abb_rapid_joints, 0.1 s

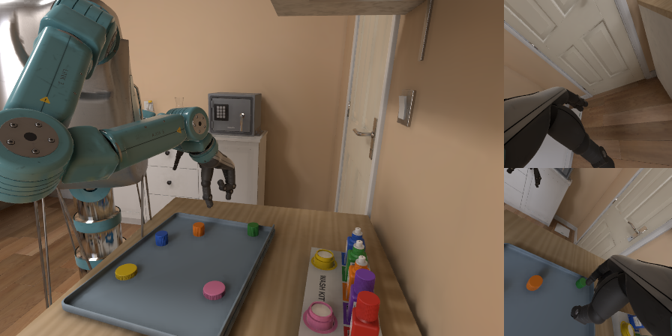R joints -23 51 -2 140 36 -60 11, 300 -254 137, 0 0 -100, 87 49 0, 30, tips 15 16 124, 15 78 126, 6 43 74. L joints -25 52 -4 117 21 -44 35, 335 368 43, 0 0 -100, -100 0 0, 96, tips 15 12 123, 21 -106 124, 4 -106 125. Torso joints 382. Base. Camera 111 -915 419, 37 89 -28, 93 -38 2
T_ROB_R: MoveAbsJ [-22.9,51.5,-2.5,140.3,36.1,-60.2,10.6], vmax, fine, tool0;
T_ROB_R: g_MoveTo 30.4;
T_ROB_R: Set_thumb [15.1,15.5,124.2];
T_ROB_R: Set_index [14.8,78.4,125.8];
T_ROB_R: Set_middle [6.4,43.3,74.0];
T_ROB_L: MoveAbsJ [-24.6,51.5,-4.4,117.1,20.9,-44.4,34.9], vmax, fine, tool0;
T_ROB_L: g_MoveTo 96.0;
T_ROB_L: Set_thumb [15.2,11.9,123.1];
T_ROB_L: Set_index [21.2,-105.6,124.2];
T_ROB_L: Set_middle [4.1,-106.2,125.3];
Set_torso [382.2];
Set_base [0.0,0.0,0.0];

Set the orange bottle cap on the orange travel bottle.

T_ROB_R: MoveAbsJ [-16.6,55.3,-12.6,138.5,43.4,-56.1,-1.4], vmax, fine, tool0;
T_ROB_R: Set_thumb [15.0,15.1,124.3];
T_ROB_R: Set_index [14.7,78.4,125.8];
T_ROB_R: Set_middle [6.4,43.3,73.3];
Set_base [0.1,-0.1,0.0];
